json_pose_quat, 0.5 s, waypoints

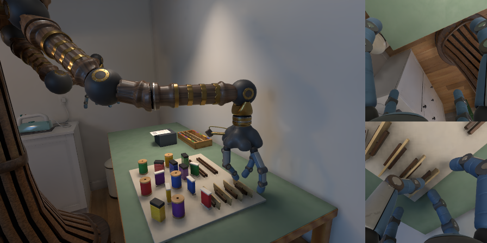R 494 -860 66, 0 0 -100, 93 -36 0, 15, tips 0 -17 179, 70 0 179, 0 18 179, -89 0 179. L 447 139 252, 0 0 -100, 0 -100 0, 195, tips 0 110 179, 110 0 179, 0 -110 179, -110 0 179. Base. Camera -55 -1157 409, 67 70 -24, 71 -70 -5
{"right": {"position": [0.494, -0.860, 0.066], "rotation": [0.002, -0.824, -0.567, 0.000], "gripper": 0.015, "thumb": [0.000, -0.017, 0.179], "index": [0.070, 0.000, 0.179], "middle": [0.000, 0.018, 0.179], "ring": [-0.089, 0.000, 0.179]}, "left": {"position": [0.447, 0.139, 0.252], "rotation": [0.001, -1.000, 0.000, 0.001], "gripper": 0.195, "thumb": [0.000, 0.110, 0.179], "index": [0.110, 0.000, 0.179], "middle": [0.000, -0.110, 0.179], "ring": [-0.110, 0.000, 0.179]}, "base": [0.000, 0.000, 0.000]}

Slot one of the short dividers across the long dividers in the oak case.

{"right": {"position": [0.493, -0.860, 0.037], "rotation": [0.000, -0.824, -0.567, 0.000], "index": [0.069, 0.000, 0.179], "middle": [0.000, 0.017, 0.179], "ring": [-0.090, 0.000, 0.179]}, "left": {"rotation": [0.001, -1.000, 0.000, 0.000]}}
